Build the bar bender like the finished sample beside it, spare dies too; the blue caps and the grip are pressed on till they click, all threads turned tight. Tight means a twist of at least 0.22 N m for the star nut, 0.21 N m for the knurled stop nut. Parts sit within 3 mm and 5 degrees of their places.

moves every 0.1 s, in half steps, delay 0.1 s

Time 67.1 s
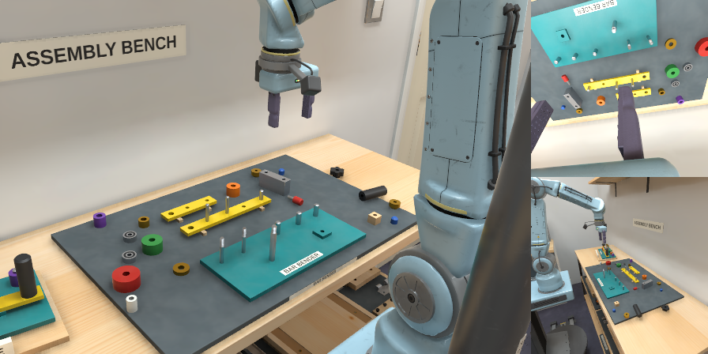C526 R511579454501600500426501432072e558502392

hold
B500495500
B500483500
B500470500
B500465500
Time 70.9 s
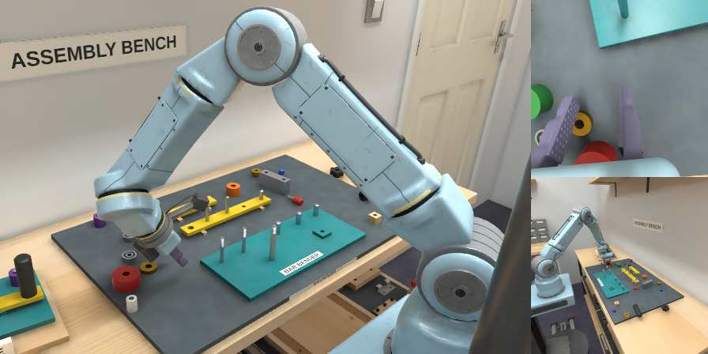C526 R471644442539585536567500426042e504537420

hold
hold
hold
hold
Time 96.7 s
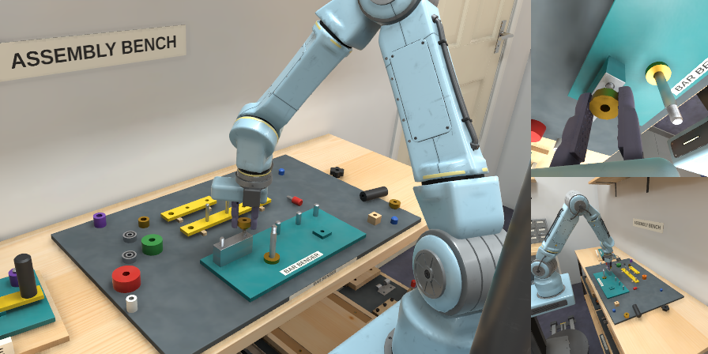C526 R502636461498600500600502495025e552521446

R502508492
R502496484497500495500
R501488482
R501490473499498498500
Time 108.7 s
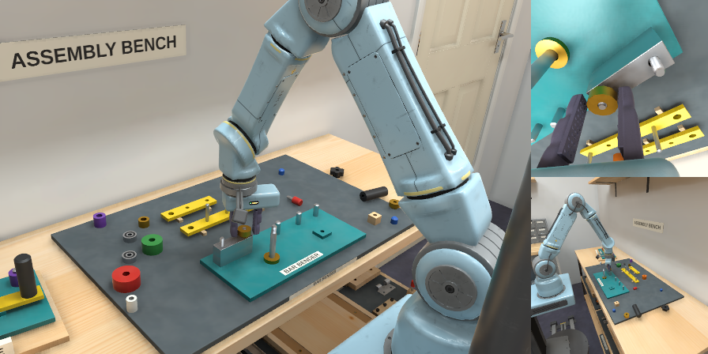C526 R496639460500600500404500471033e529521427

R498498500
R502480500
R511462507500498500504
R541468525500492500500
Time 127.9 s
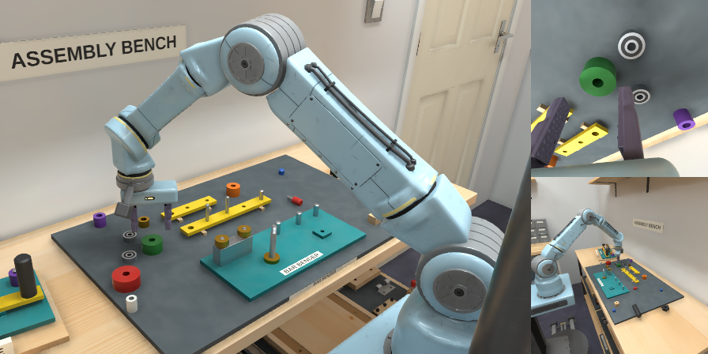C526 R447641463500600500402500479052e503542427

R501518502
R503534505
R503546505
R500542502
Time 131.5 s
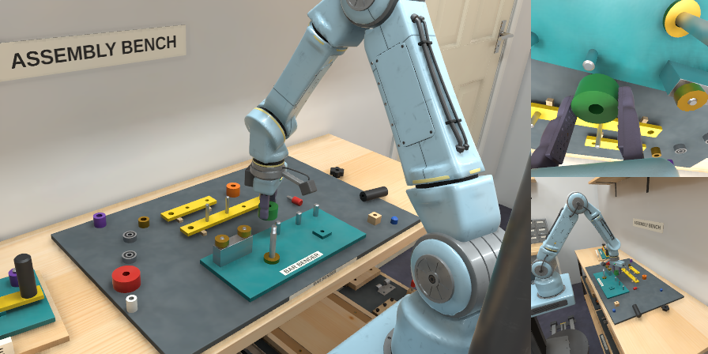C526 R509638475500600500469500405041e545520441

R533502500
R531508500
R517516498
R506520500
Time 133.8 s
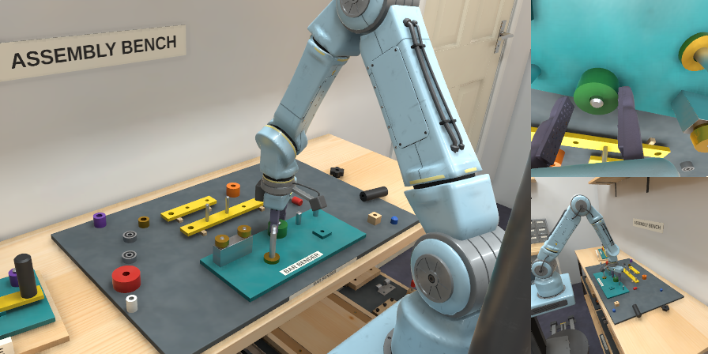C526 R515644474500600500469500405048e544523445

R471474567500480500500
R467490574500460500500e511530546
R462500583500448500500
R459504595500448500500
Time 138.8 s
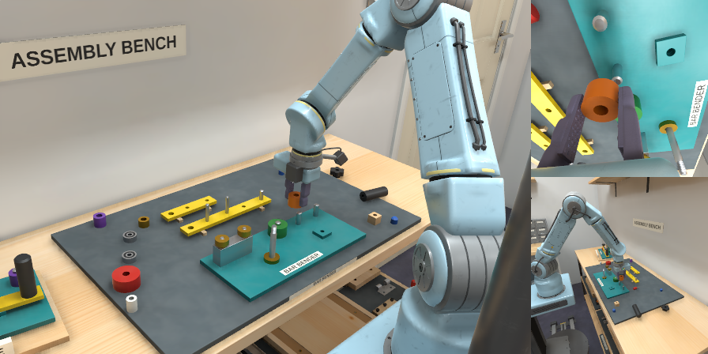C526 R530638489499600500567501426033e567523452

R505520495
R502522499
R500530500
R500536502
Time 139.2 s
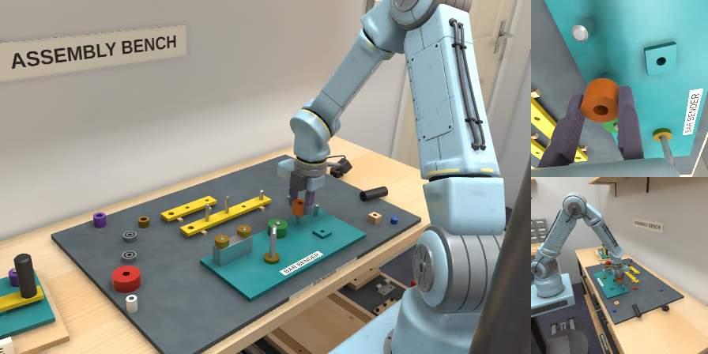C526 R532642487499600500567500426033e566524454

R500530500
R500520500
hold
hold
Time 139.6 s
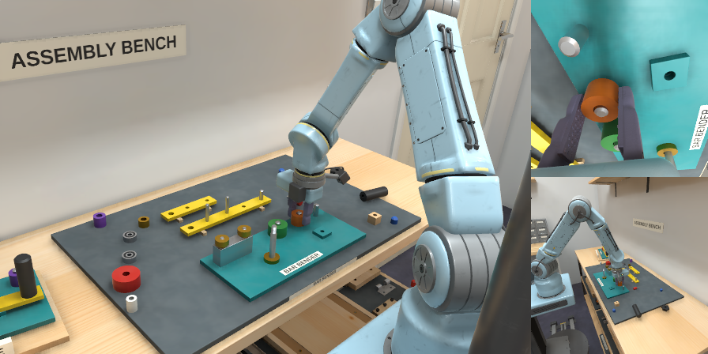C526 R532648487499600500567501426033e564528458

hold
R500502500500500500510
R500502500500500500507
hold
hold
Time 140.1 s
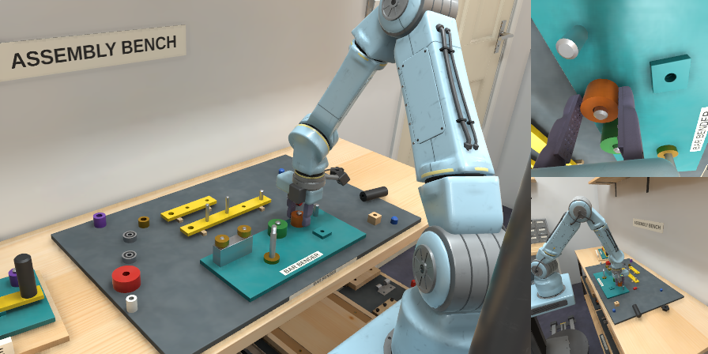C526 R532649487499600500567500426040e564528458

hold
R500500500
R502488499
R502468499
R488450499
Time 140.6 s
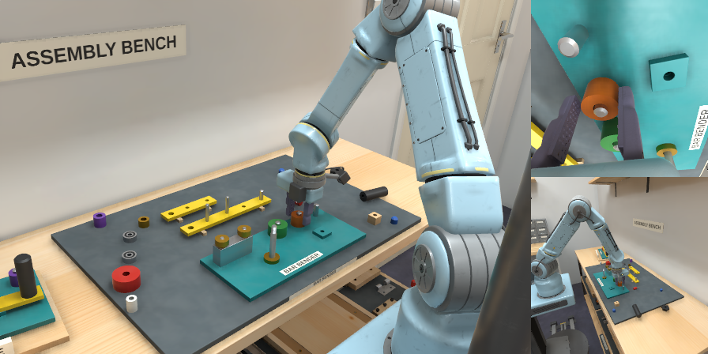C526 R532647487499600500567500426040e564527457

R461440498
R435450498500500500496
R410470496
R396488496
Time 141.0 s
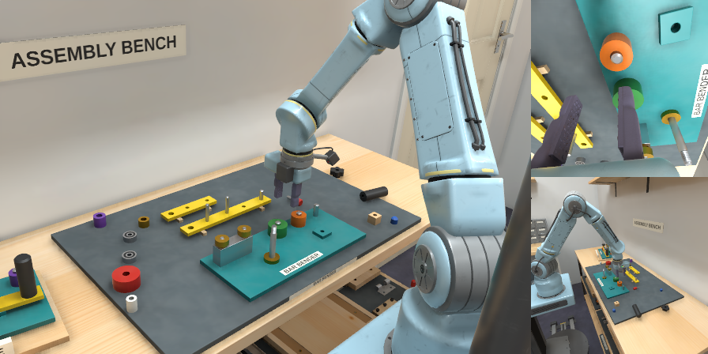C526 R522636487499600501567501426036e564523452

R392494495
R390496495
R392498495
R392500495
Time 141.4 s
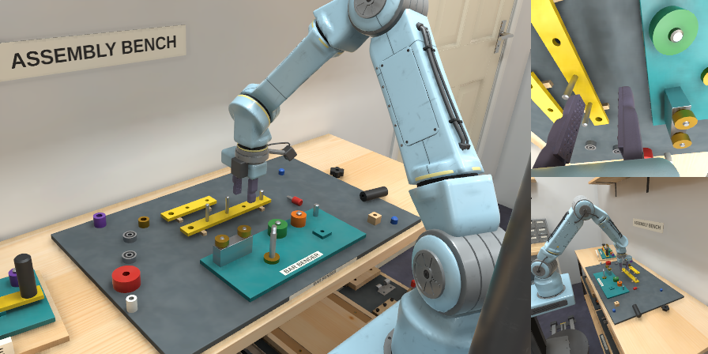C526 R498635486500600500567500426036e550527453

R394498496
R390498495
R392498495500500500500
R392498495
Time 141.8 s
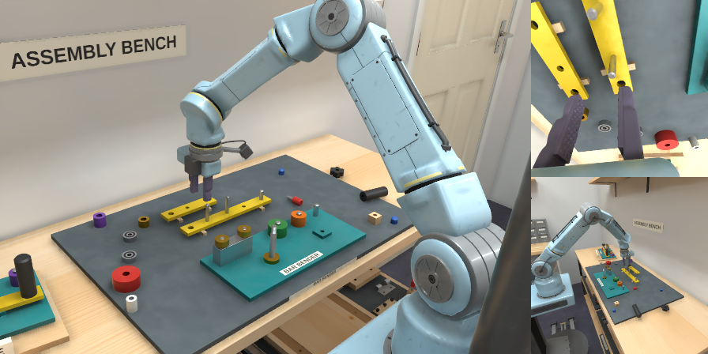C526 R475634485500600500567500426036e536534454

R389498497
R392498495
R392498495
R396500496
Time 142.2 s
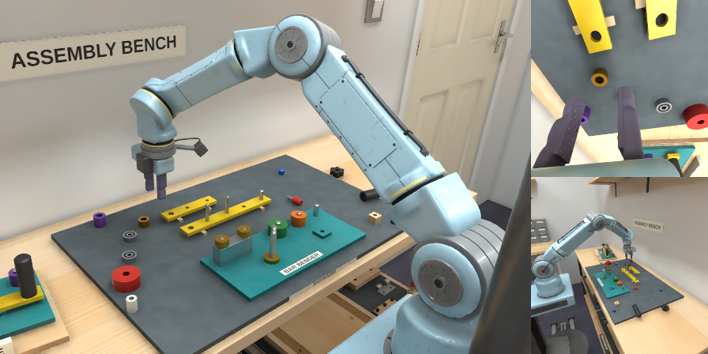C526 R451634484500600500567500426036e520545453

R402502498
R412508498498500501500
R420520496
R432532499
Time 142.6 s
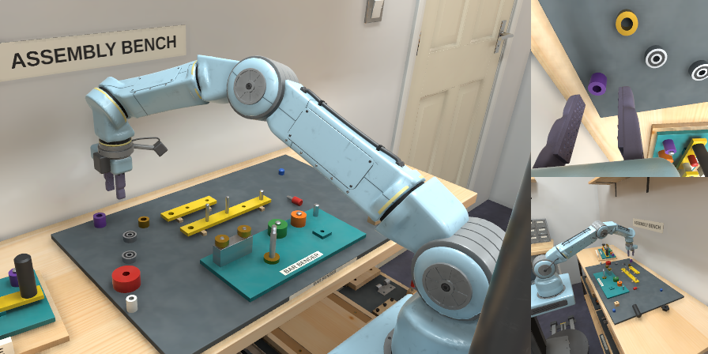C526 R431635484500600499567499426036e504562450

R459528500
R484522500
R498510501
hold
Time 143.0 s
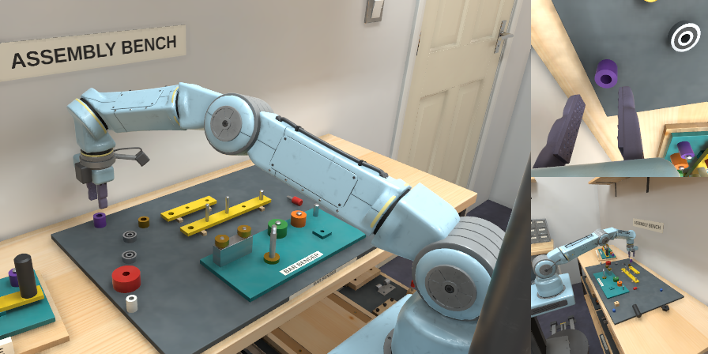C526 R423641483500600500567500426036e495576447

hold
hold
hold
R500518500
R500534500
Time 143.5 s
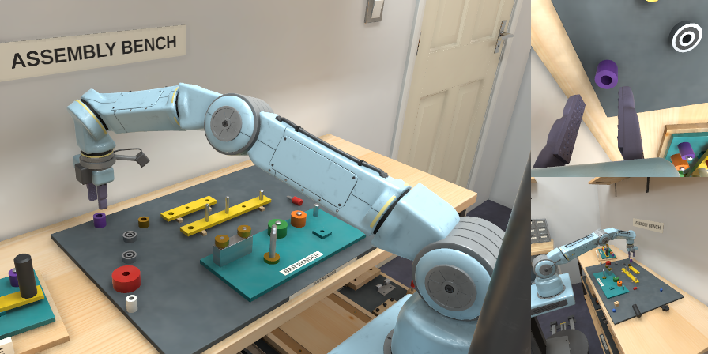C526 R423641483500600500567500426036e495576447

R498546501
R500542502
R500534500
R500518500502500500478
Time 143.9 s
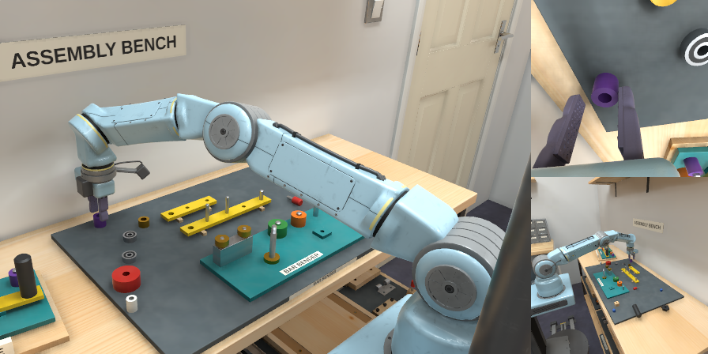C526 R423650483500600500567500426036e495581448

R498508501
R497502503
hold
hold
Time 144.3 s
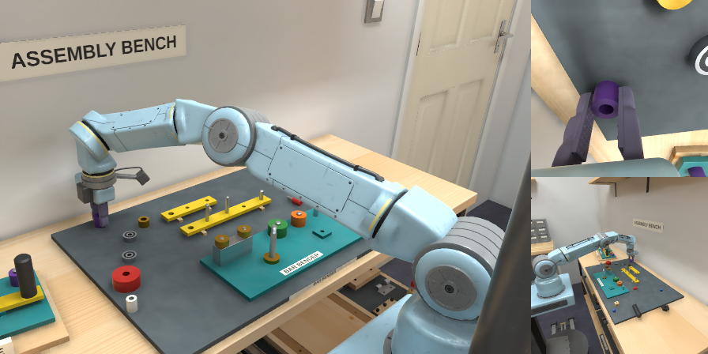C526 R423652484500600500567500426024e494582448

hold
hold
R512482501
R528464503
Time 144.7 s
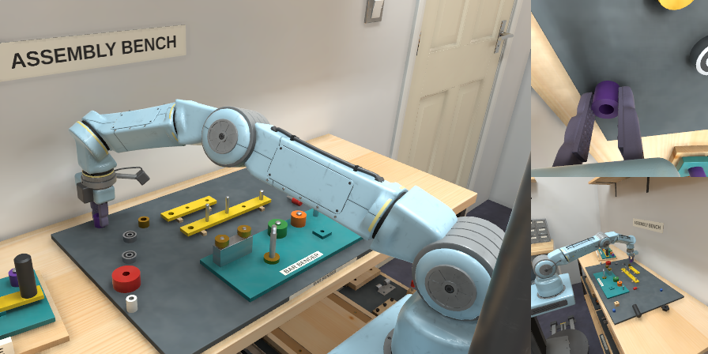C526 R423652484500600500567500426023e494582448

R552458507500500500500e547422526
R572468508
R588472512
R596470512
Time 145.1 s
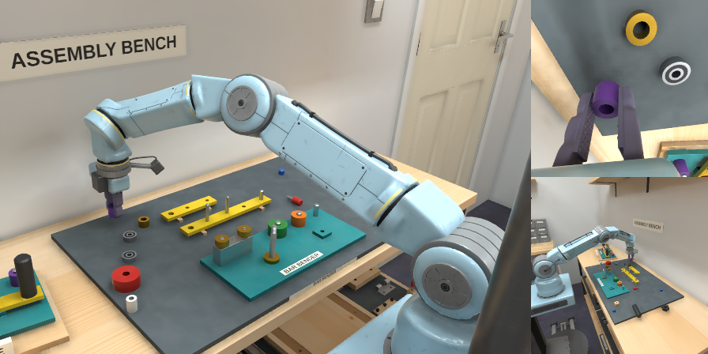C526 R433645485500600500567500426023e503567453

R602472512
R607474511
R606474513
R606474513
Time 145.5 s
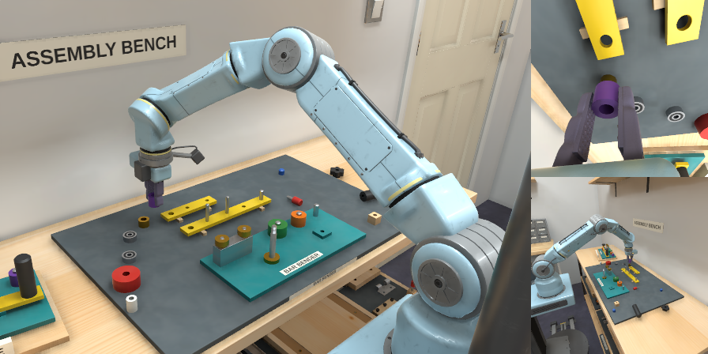C526 R455639487500600500567501426023e520549457

R606474513
R608474513
R604474514
R604474514500500498500
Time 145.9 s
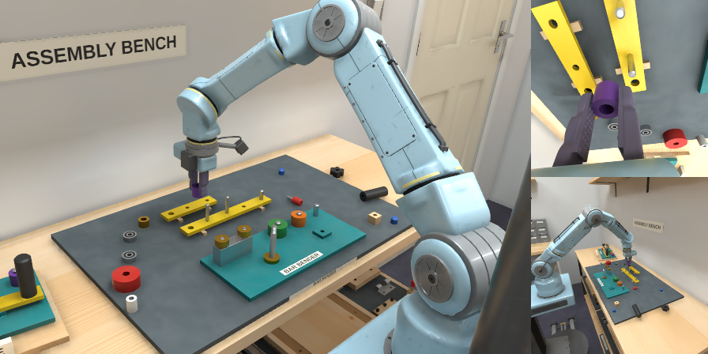C526 R478633490500600500567500426023e537536457

R606474513
R604476512
R604474512
R606474513
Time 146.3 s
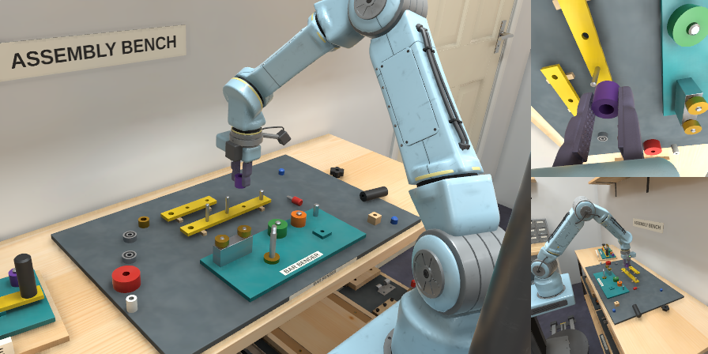C526 R501628493500600500567500426023e553527454

R604478512
R604484514
R598506513
R584540511
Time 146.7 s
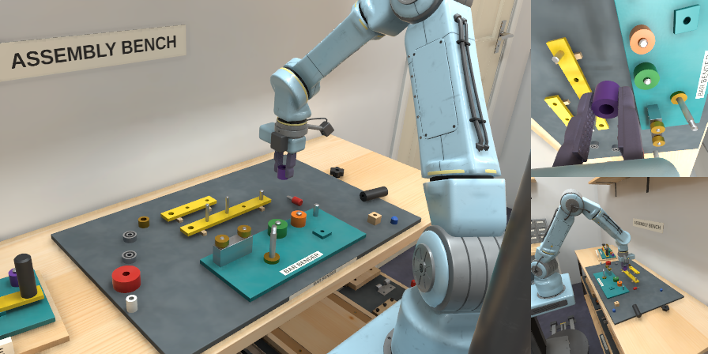C526 R524623495500600500567500426023e567520449

R560560509
R534560505
R510544501
R502528500
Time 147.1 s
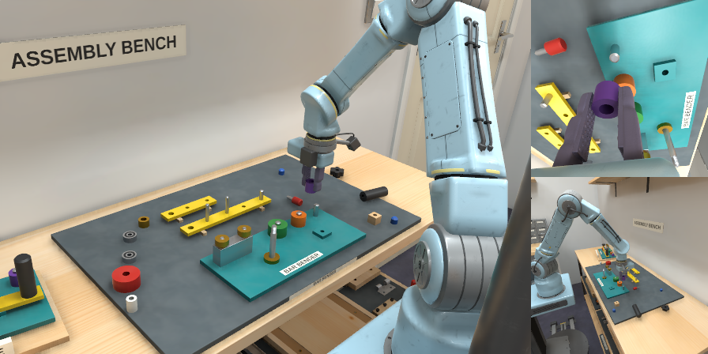C526 R537633497500600500567500426023e572523453

R500514500
hold
hold
hold
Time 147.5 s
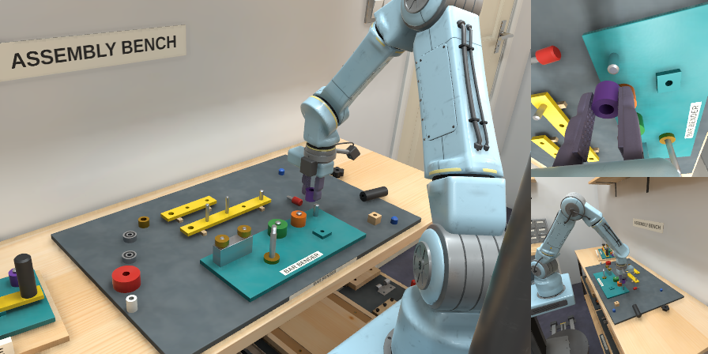C526 R538638497500600500567500426023e572525455

R514502503
R525504506
R521512505
R510518502
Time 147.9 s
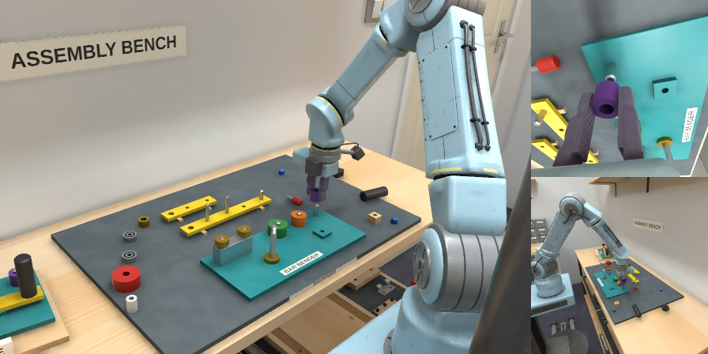C526 R541638498500600500567500426023e573525455

R502520500
R500520500
R500528500
R500536500
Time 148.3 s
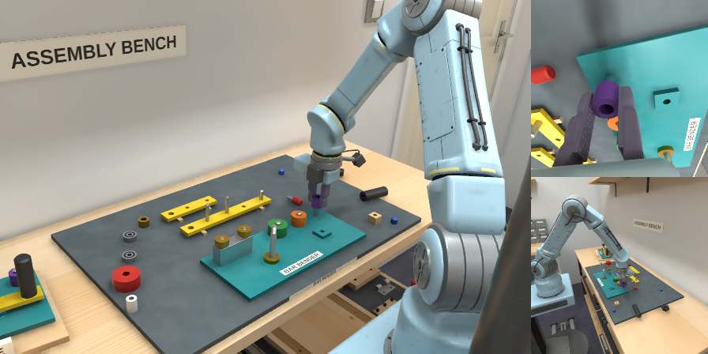C526 R542643498500600500567500426023e573527458

R500530500
R500518500
hold
R500502500
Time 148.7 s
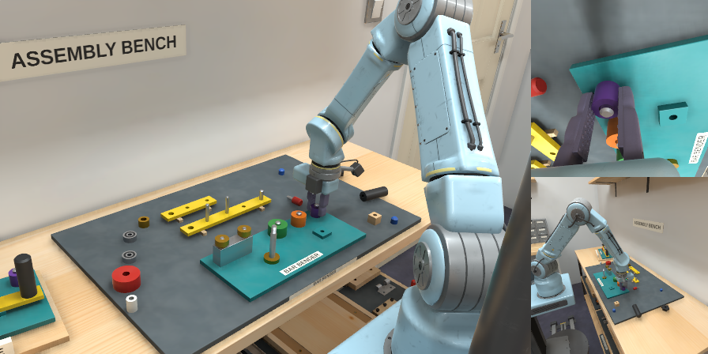C526 R542649498500600500567500426023e571530461

hold
hold
R500500500500500500510
R500500500500500500509
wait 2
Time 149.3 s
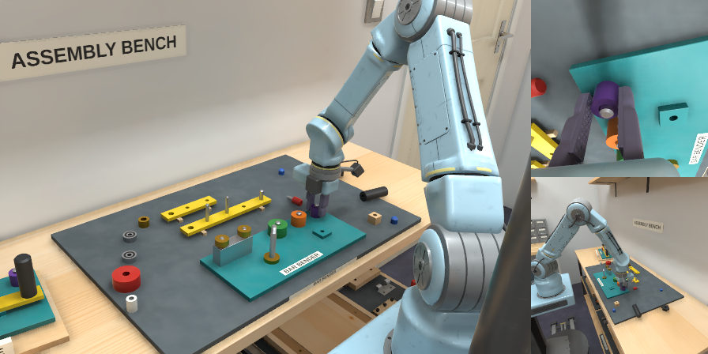C526 R542649498500600500567500426031e571530461

hold
R502500499
R502490499
R500472498
R488460499
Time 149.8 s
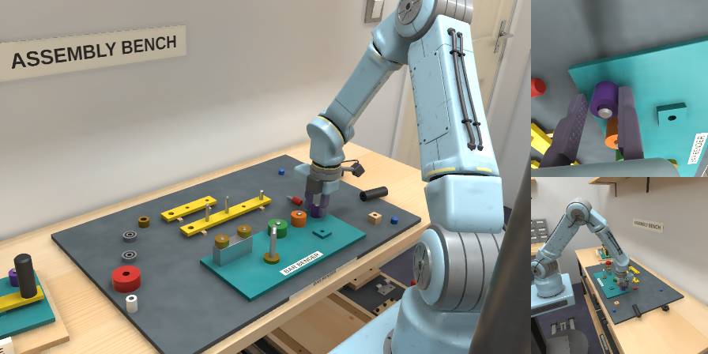C526 R542648498500600500567500426032e572530461

R467454500e501484482
R442460502500500500508e484492490
R419470502e464500497
R405482500e450508504
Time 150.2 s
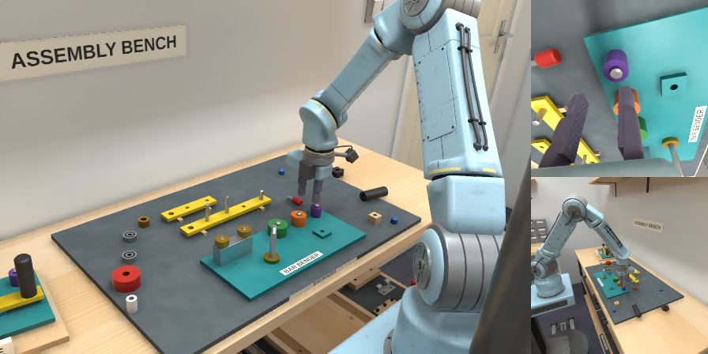C526 R535639498500600500567500426035e571526457

R404486502e445514505
R404488502e445516506
R402490502e444520508
R411494502e446522509
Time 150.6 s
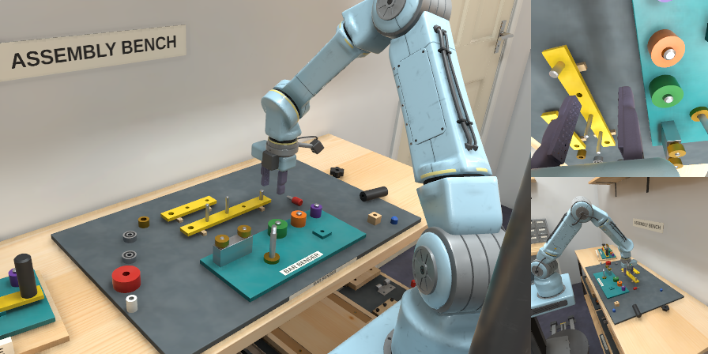C526 R515635498500600500567500426040e560529458

R425502502
R446508501
R471512499
R490508499
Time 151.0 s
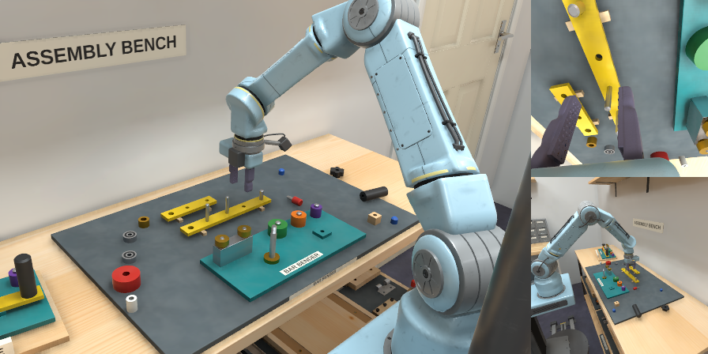C526 R498635499501600500567500426040e549533460

hold
R500502500
hold
hold
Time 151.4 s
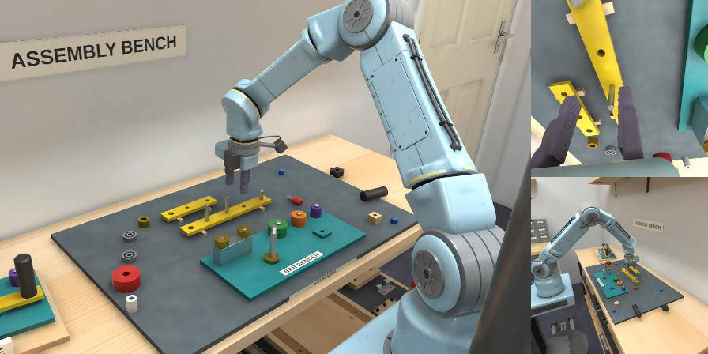C526 R497637499500600500567500426040e548534460

R487502486500498500500
R473508475
R473530477500498500500
R485552488
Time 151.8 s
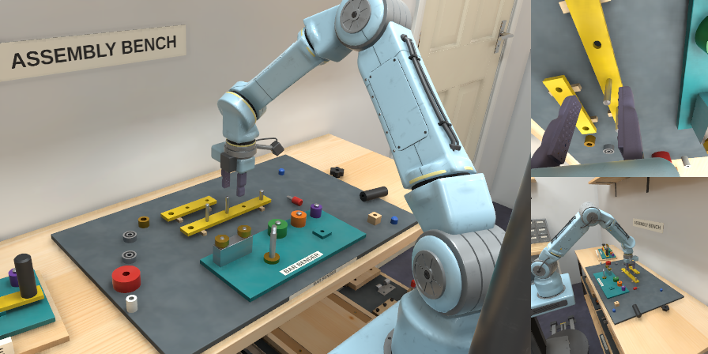C526 R494637496500600500568500427040e546534460

R495558495
R499556498
R500540500
R500524500500500502478
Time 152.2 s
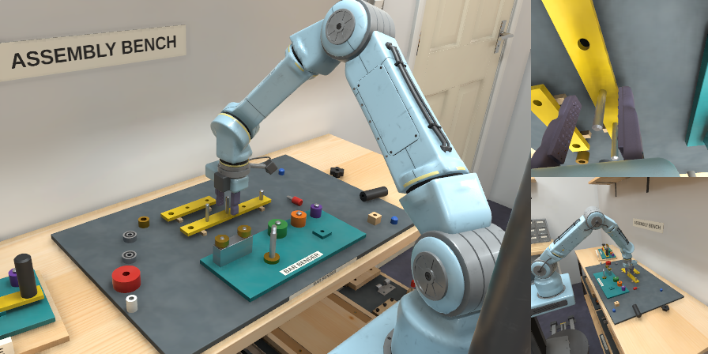C526 R492649494500600500568500427040e542540463

R498508501
R497502503500500500500
hold
hold
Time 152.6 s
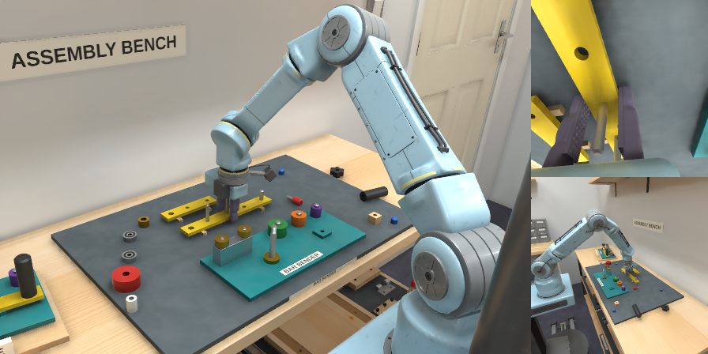C526 R492652494500600500568500427030e541542464

hold
hold
R507482498
R517464490
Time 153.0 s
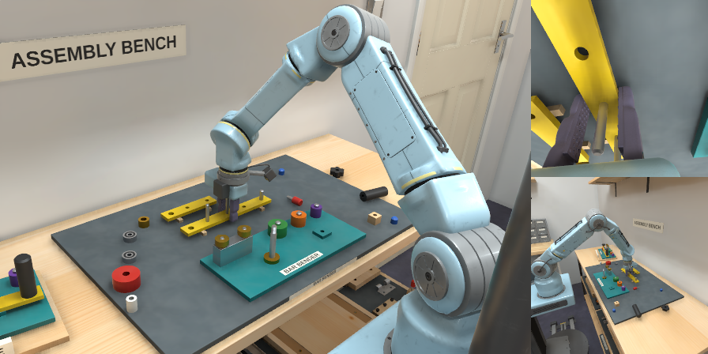C526 R492652494500600500568500427030e541542464

R541450477
R562444466
R574446461
R577452458
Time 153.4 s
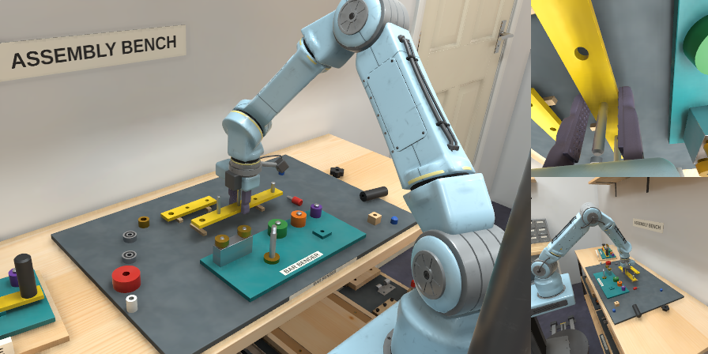C526 R500643490500600500568500427029e548533459

R579454456
R579454456
R570460462
R560466468
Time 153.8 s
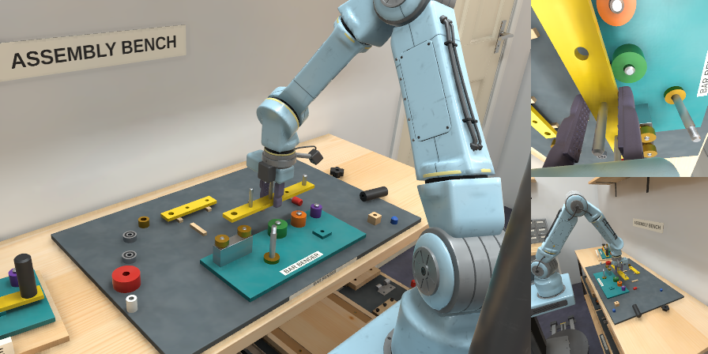C526 R517633480500600500568500427029e560520448

R543476476
R524484486
R512492495
R507494498
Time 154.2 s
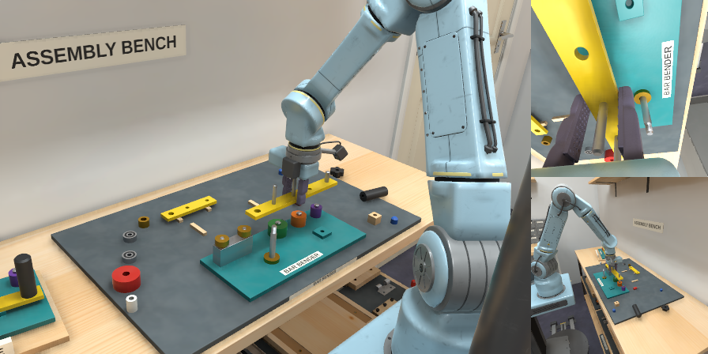C526 R526628475500600500568500427029e567515440

hold
R500496500
hold
hold
R518498488
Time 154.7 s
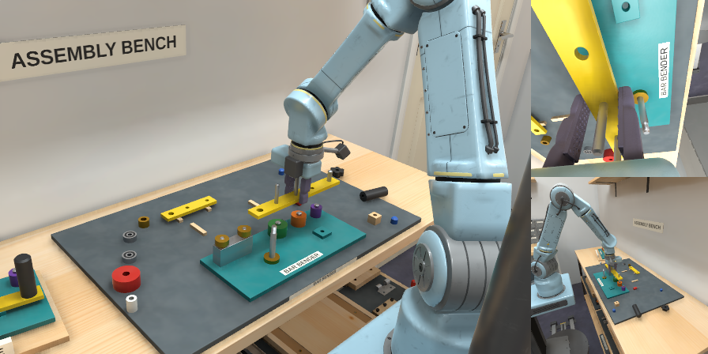C526 R527627475500600500568500427029e567514439

R535500476
R537504474
R525508482
R513514491
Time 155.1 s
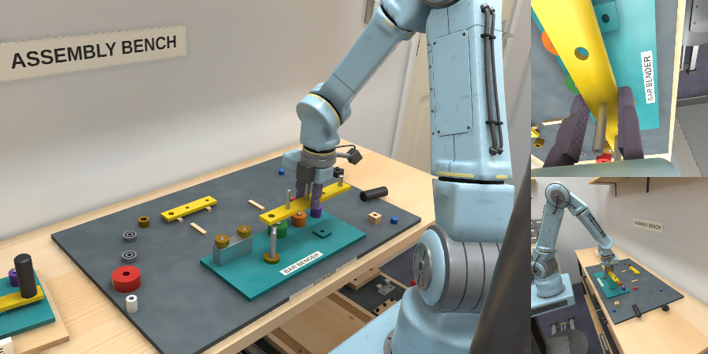C526 R534629470500600500568500427029e570512436

R505518497
R500524500
R500528500
R500530500
